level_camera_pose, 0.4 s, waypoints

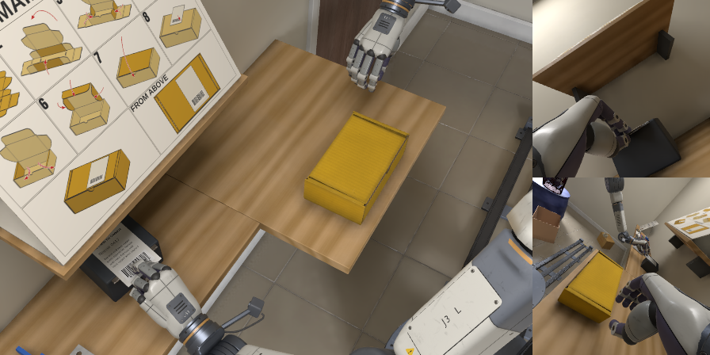R 223 846 908, -10 98 -14, -53 -17 -83, 30, tips 15 25 124, 22 70 125, 4 70 125, -12 70 122, -27 72 109. L -218 910 498, -69 37 63, 28 93 -25, 0, tips 15 -38 124, 24 -50 126, 6 -51 124, -10 -43 56, -22 -42 51. Base. Camera 1809, 0 79 61, 100 0 0
R556711477490598486447483417030t500500500i500500500m500500500r500500500l500500500 L446727375431537563528593475000t500500500i500500500m500500500r500500500l500500500 B500500500

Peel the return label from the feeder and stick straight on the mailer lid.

R555712477490598486447483417030i499500500r500501500 L447725373432539562529592474000t502485495i498506498m500504498l501500500
